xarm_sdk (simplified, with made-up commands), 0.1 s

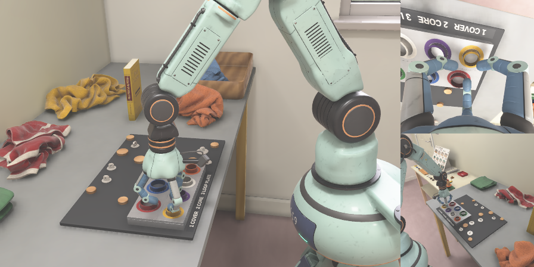R 410 9 51, 0 0 -100, 68 73 0, 37, tips 0 -27 133, 23 14 133, -23 13 132. Base. Camera 484 840 633, -17 -88 -44, -98 20 -3
arm.set_servo_cartesian([410.3, 8.9, 51.5, -179.9, 0.2, 136.8])
arm.set_gripper_position(223)
arm.move_thumb(0.0, -26.8, 132.8)
arm.move_index(23.2, 13.5, 132.5)
arm.move_middle(-22.9, 12.8, 132.4)
base.move(0.0, 0.0, 0.0)

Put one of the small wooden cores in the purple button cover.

arm.set_servo_cartesian([443.8, -19.9, 55.9, -180.0, 0.2, 140.4])
arm.move_thumb(0.0, -26.7, 132.8)
arm.move_index(23.1, 14.0, 133.0)
arm.move_middle(-23.2, 13.1, 132.6)
base.move(-0.1, 0.1, 0.0)
